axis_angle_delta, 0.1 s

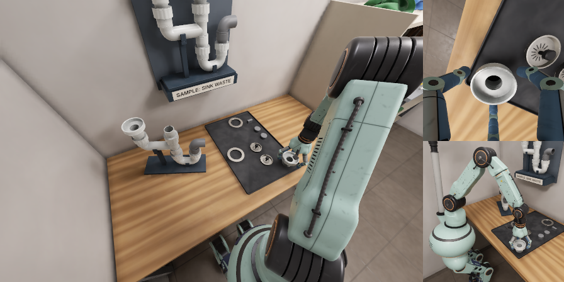R 218 -384 57, -1 1 -100, 100 -5 -1, 92, tips 0 -54 146, 46 28 147, -47 27 147. Base. Camera 42 174 708, 56 -30 -78, -47 -88 0

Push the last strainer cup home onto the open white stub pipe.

position: 0.0 0.0 0.0; gripper: 9.0; thumb: 0.0 0.2 0.0; index: -0.2 -0.1 0.0; middle: 0.2 -0.1 0.0
base: 0.0 0.0 0.0
